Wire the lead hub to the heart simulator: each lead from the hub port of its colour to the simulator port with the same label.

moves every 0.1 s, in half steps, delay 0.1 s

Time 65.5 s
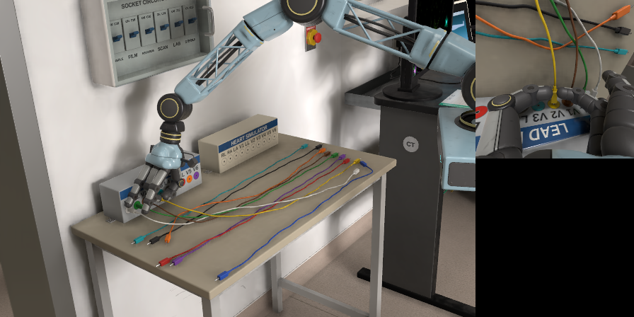C522 R429694636478596482444472422006t500484657i530596676m500514660r470601675e537559639

Rt500499499m500500499r500503498
R503500498t500499500i500502499m500501499
R505502489t500496500i500505497m500504500r500505497
R506502484500500500500t500498500m500501500
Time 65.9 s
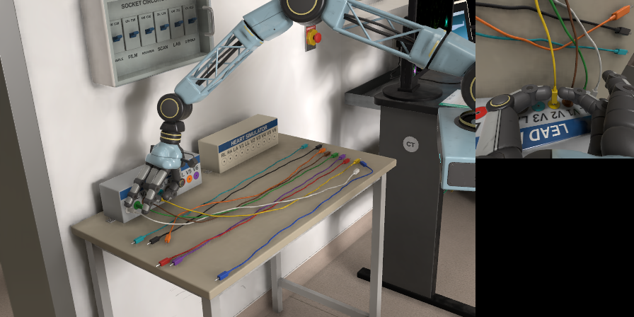C522 R429694636478596482444472422009t500483657i530596675m500515660r470603673e537559639

R506502484503496505500t500499500i500504498r500502499
R504500492506492508500t500502500i500525483r500516488
R505500497504492507500t500505500m500495500r500518486e503488493
Ri500520486
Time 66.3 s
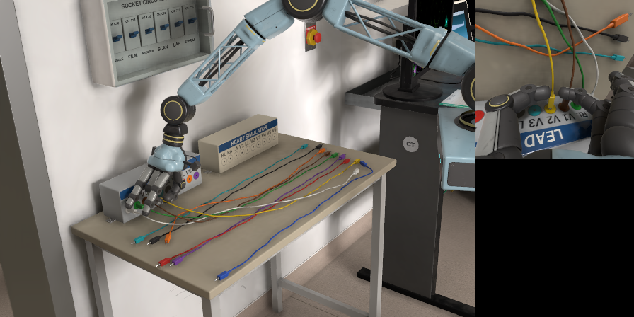C522 R430694634475595483448472419011t500482657i530611667m500516660r470613667e537557638

Rt500504500m500495500
R497498499t500504500m500495500
R497494502m500495500
R493494504t500499500m500498500
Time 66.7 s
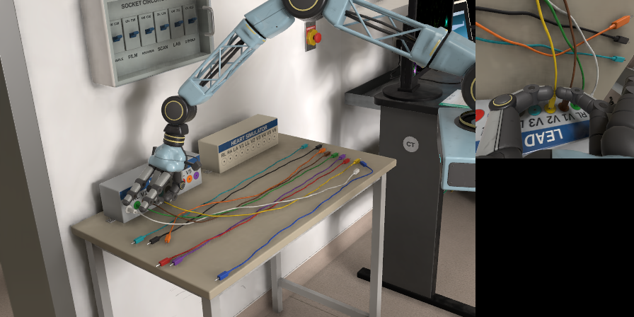C522 R430694634475595483449472419001t500486658i530625657m500511660r470624657e537556637

R490496509t500502499i500498502m500495498r500499500
R486498514t500506497i500494505m500491495r500496504
R482498517t500509495i500493506m500487492r500492506
R481496518i500493506r500492506
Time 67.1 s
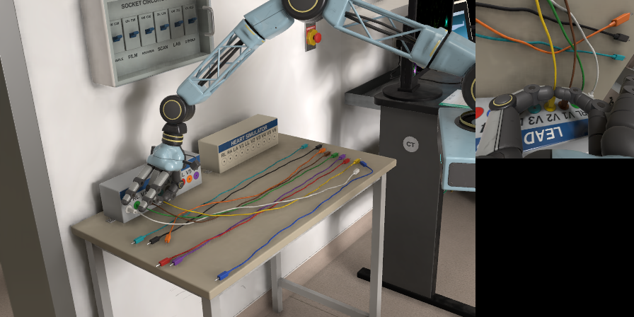C522 R429694635476595483448472419000t500486658i530622660m500508660r470622659e537557637

R483494514t500506497i500492506m500491495r500492506
Rt500504498i500492506m500495497r500492506
R488494508t500503499i500497502m500496498r500493505
R494496502i500498501r500496503
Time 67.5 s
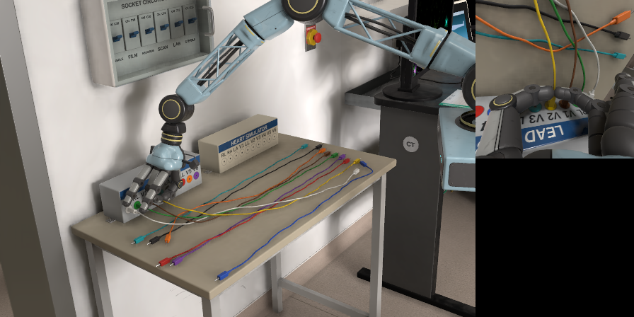C522 R429694635476596483448472419000t500487658i530613667m500509660r470612667e537558638

R497498499r500500499
R499498498
Ri500501499r500503498
R500500500
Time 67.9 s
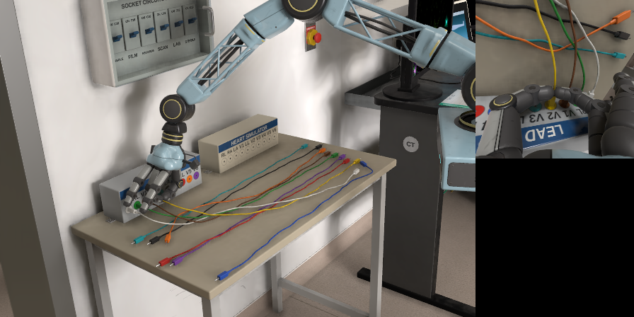C522 R429694635475595483448472419000t500487658i530612667m500509660r470612667e537557638

R499500498
hold
hold
R501500497t500502498i500501499m500497498r500501499
R502498496t500499499i500506496m500502499r500506496
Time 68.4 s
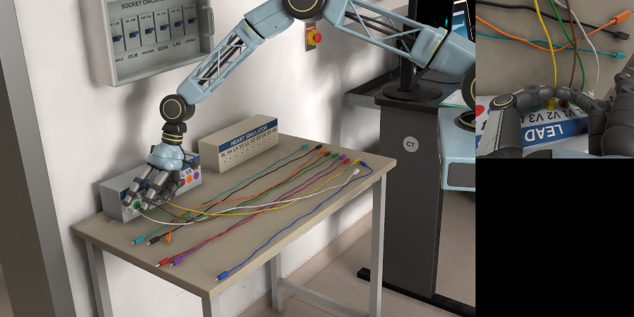C522 R429694635475595483448472419000t500487658i530613666m500509660r470613666e537557638

R505492497t500495500i500510492m500508500r500510492
R509482499500498500500t500494501i500510492m500510501r500511492
R510470493502490499500t500494500i500507494m500508501
R510462483504480499500
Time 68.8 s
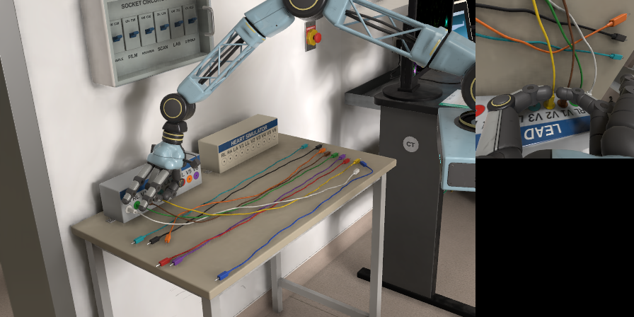C522 R430692634475595483449472418010t500482658i530622659m500516660r470622659e539554637

R503462464507462500500
R496468452509446499500
R488478443511436498500t500501500
R481486440512436499500t500501500
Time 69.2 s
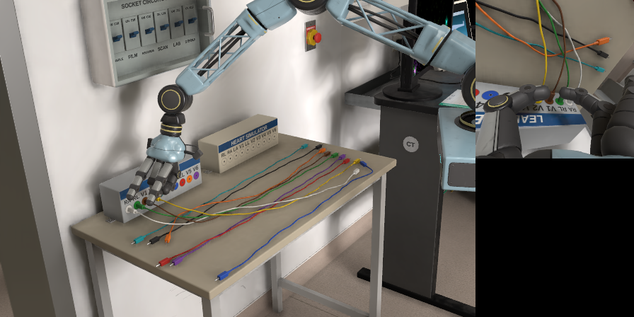C522 R431685628480596482470476408015t500479658i530624657m500518660r470624657e539552636

R479494437512436499500
R478498438512436499500
R477502441512436499500
R476504439512436499500
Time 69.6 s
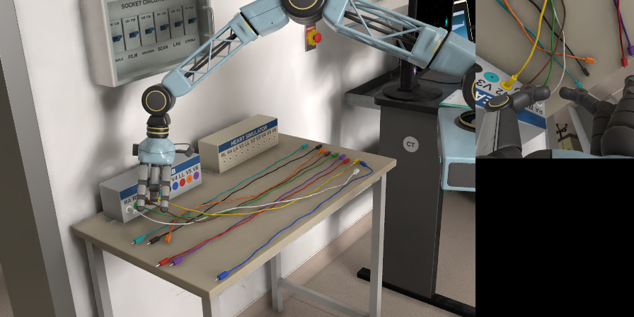C522 R427683616489598482514484402014t500480658i530624657m500518660r470624657e535557632

R476504439512436499500t500499500
R476506439512438499500
R477508441512440499500
R479506444510446501500
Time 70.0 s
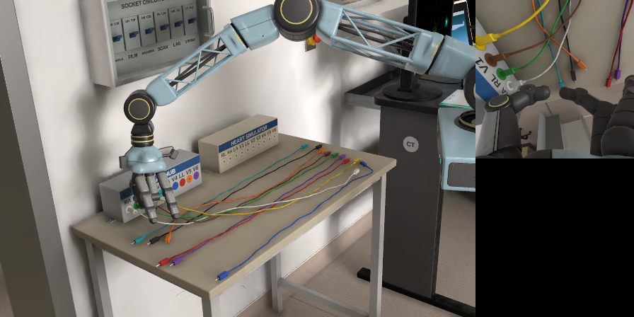C522 R422684602497599487560492420015t500480658i530624657m500518660r470624657e527568622

R484506455507464500500
R489504469503484501500
R496502483
R497500492500500500500
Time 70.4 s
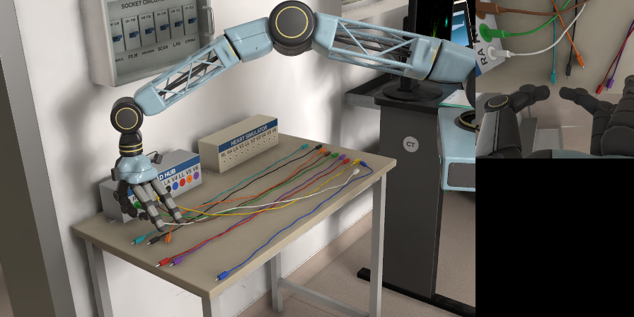C522 R419686594500600491576494435015t500479658i530624657m500518660r470624657e525572616

hold
hold
hold
hold
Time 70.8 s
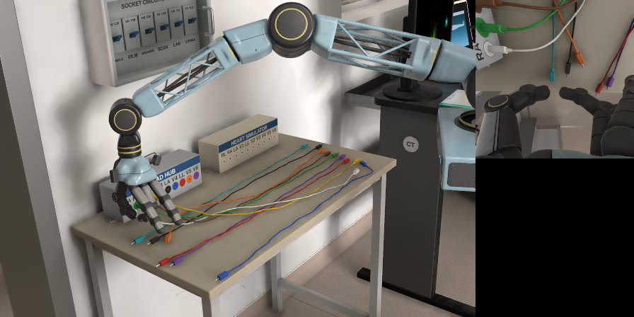C522 R419686593500600491576494435015t500479658i530624657m500518660r470624657e525572616

R503520505
R504542509499498498500
R503556512496498498500
R501552509496498498500
R502544506
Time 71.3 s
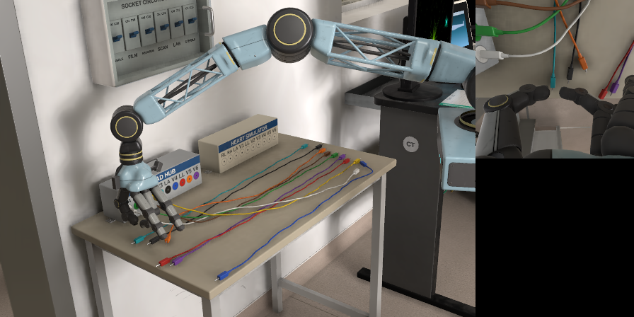C522 R419692595501600490576493436015t500479658i530624657m500518660r470624657e524577617

R502538503499500498500
R501528502
R502520499
R500510500
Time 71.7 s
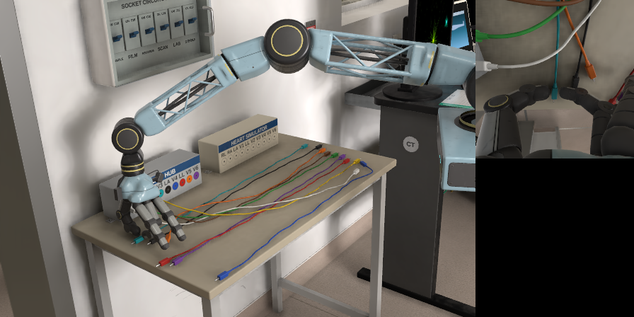C522 R420700596502599489576491436015t500479658i530624657m500518660r470624657e522583617

hold
hold
Rt500502500m500500501
Rt500505500m500496501
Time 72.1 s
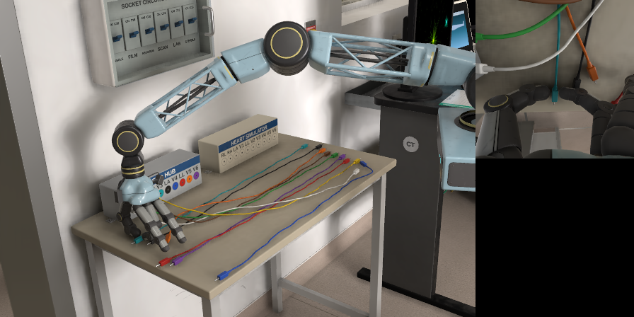C522 R420701596502599489576491436014t500479658i530624657m500517659r470624657e522584617

hold
Rt500505500m500496501
Rt500504500m500501500
Rt500500499i500499501m500498499r500499501
Rt500502498i500494505m500494497r500494505
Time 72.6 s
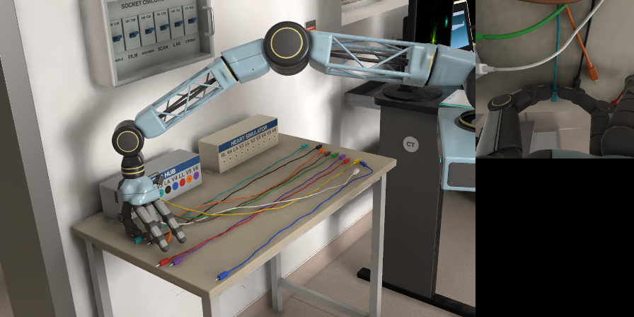C522 R420701596502599489576491436007t500484658i530624657m500515660r470624657e522584617

Rt500503497i500493506m500490495r500493506
Ri500492506r500492506
Rt500505497i500492506r500492506
Ri500492506m500492497r500492506
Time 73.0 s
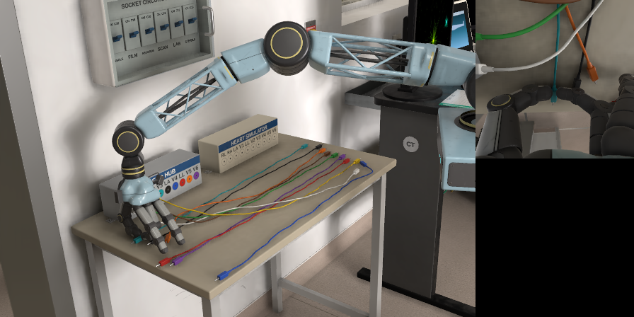C522 R420701596502599489576491436005t500484657i530617663m500512659r470617663e522584617

Rt500505498i500492505r500492505
Ri500492505r500492505
Ri500492505r500492505
R498496501i500492505r500492505
